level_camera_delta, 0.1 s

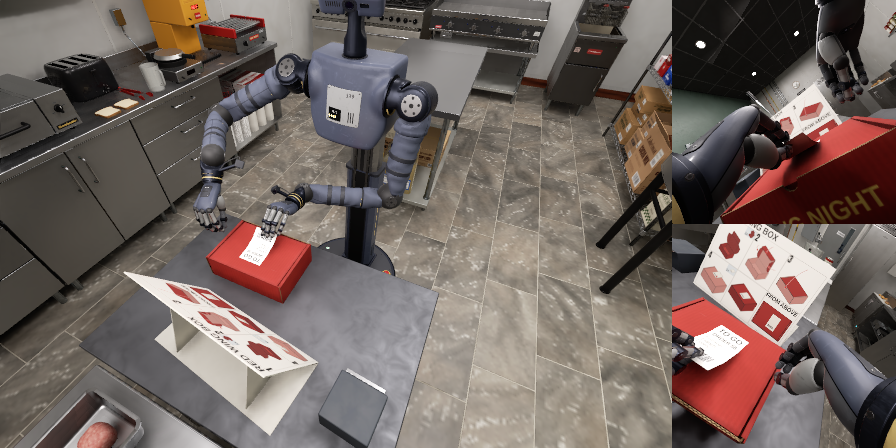R -357 707 700, 20 96 -20, -28 -14 -95, 3, tips 15 38 124, 21 56 125, 4 56 125, -12 57 121, -28 58 109. L -219 726 690, -37 50 -79, 21 87 45, 0, tips 15 -42 123, 21 -52 125, 3 -53 125, -12 -52 120, -27 -50 109. Base. Camera 845, 0 70 71, 100 0 0

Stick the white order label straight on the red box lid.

R504501498501501500499t500500500i500500500m500500500r500501500l500500500 L500500500t502489496i499510497m501506498r499500500l500500500 B500500500
